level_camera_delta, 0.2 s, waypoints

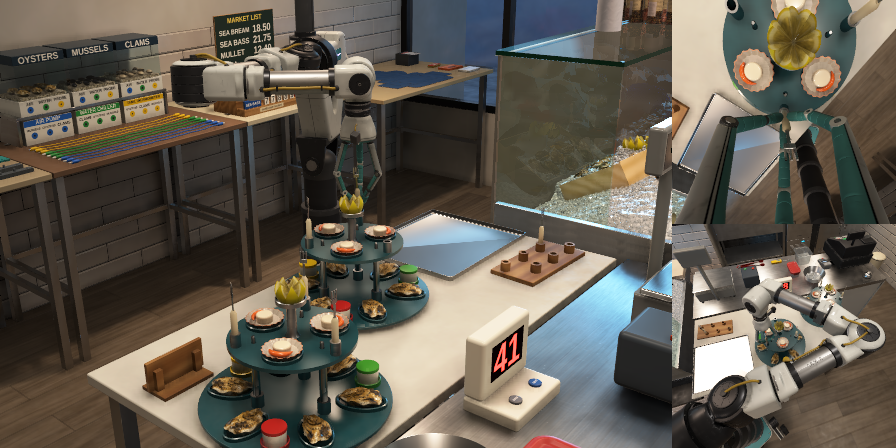R 39 614 1763, 0 100 0, -81 0 58, 7, tips 0 -8 199, 9 6 199, -9 6 199. Base. Camera 820, -1 36 93, 100 2 0

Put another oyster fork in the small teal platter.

R500502500500500500493t500506498i490495496m511494495 B500500500
